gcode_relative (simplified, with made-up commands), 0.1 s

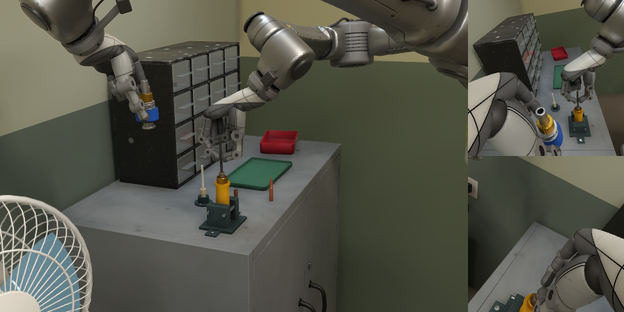R 553 171 1036, 0 21 -98, 98 22 5, 0, tips 18 41 123, 19 59 125, 7 49 67, -11 46 60. L 576 343 1164, -33 -22 -92, -54 84 0, 19, tips 15 -27 134, 17 -74 135, 7 -49 68, -11 -47 60. Base. Camera -66 1000 1364, 55 -78 -30, -82 -57 -2

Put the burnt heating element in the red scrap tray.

T1 M100 (thumb) 0.0 -1.1 0.0
T2 G91 G1 X0.0 Y0.0 Z0.0 A0.0 B0.0 C0.0 S4.1
